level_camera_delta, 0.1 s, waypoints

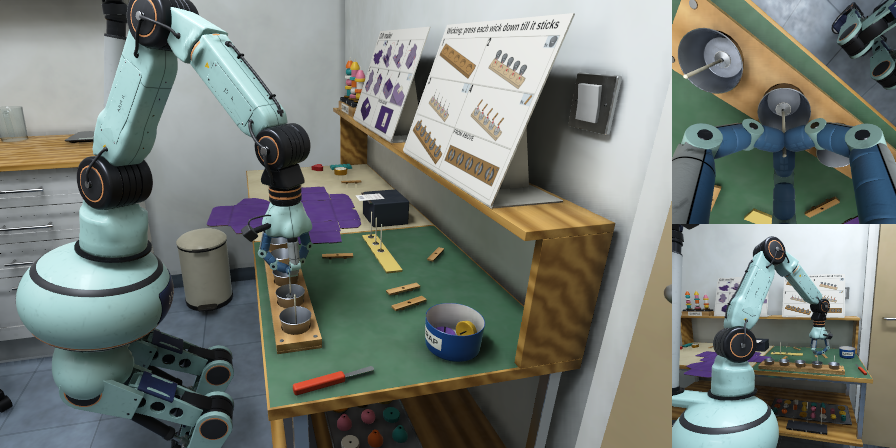R -96 417 778, 0 100 1, -33 -1 94, 0, tips 0 -8 132, 7 4 132, -7 4 132. Base. Camera 503, 0 38 93, 100 1 0

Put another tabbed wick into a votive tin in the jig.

R500519500499500500499t500501500i499499499m501499499 B500500500
